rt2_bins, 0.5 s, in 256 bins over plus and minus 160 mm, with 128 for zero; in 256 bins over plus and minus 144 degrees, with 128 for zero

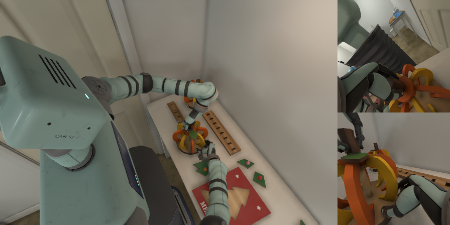R 388 132 30, -34 72 -61, 90 43 0, 27, tips 13 12 105, 12 67 105, 6 37 62. L 358 193 159, 0 0 -100, 94 34 0, 21, tips 12 -22 104, 21 -56 106, 5 -55 105. Base. Camera 132 -233 936, 17 57 -80, 91 -41 -10

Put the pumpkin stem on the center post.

0 127 128 128 128 128 128 179 128 128 128 128 128 128 128 128 128 128 128 130 128 128 149 168 127 135 129 129 121 129 128 123 129 128 128 128
